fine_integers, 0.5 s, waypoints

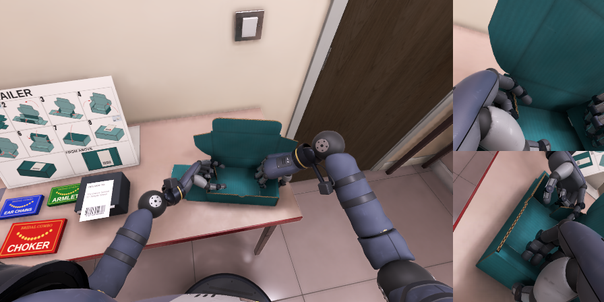R 453 -81 43, 4 2 -100, -14 99 1, 31, tips 15 23 124, 21 69 125, 4 71 125, -13 67 121, -28 68 109. L 455 78 50, 20 -90 -39, -98 -21 -4, 34, tips 18 -12 125, 18 -80 125, 7 -43 73, -10 -40 65, -21 -39 58. Base. Head 9 54. Camera 119 11 662, 58 9 -81, 15 -99 0
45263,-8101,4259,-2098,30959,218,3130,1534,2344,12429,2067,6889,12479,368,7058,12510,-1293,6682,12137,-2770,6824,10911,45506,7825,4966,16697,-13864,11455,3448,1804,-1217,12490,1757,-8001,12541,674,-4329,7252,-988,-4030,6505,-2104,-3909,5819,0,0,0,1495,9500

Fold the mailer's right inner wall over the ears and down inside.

45423,-7980,3943,-2090,30947,119,1417,1437,2965,12334,2053,6774,12459,372,7053,12516,-1295,6646,12138,-2762,6783,10909,45652,7964,4325,16664,-13721,11451,3520,1540,-1259,12468,1510,-8091,12581,642,-4344,7153,-996,-4036,6484,-2144,-3904,5746,1,0,-6,1488,9495
